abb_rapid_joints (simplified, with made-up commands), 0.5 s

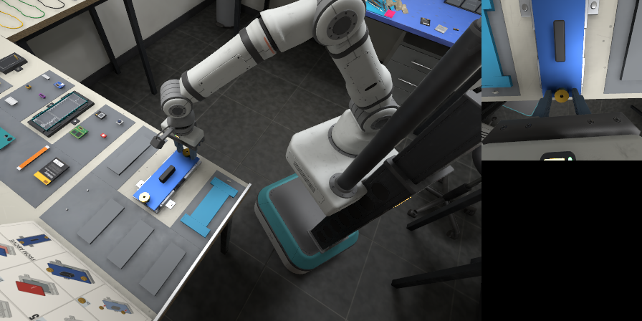R joints -74 36 91 0 53 130, 222 561 39, 0 0 -100, 83 55 0, 39. Torso joints 442. Base. Camera -217 654 700, 44 -30 -85, -46 -88 7
MoveAbsJ [-73.9,35.7,91.0,0.2,53.2,130.2], v10, fine, tool0;
g_MoveTo 39.4;
Set_torso [442.1];
Set_base [0.0,0.0,0.0];

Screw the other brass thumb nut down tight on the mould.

MoveAbsJ [-74.4,35.0,88.1,0.2,56.9,88.2], v50, fine, tool0;
Set_base [0.1,0.0,0.0];
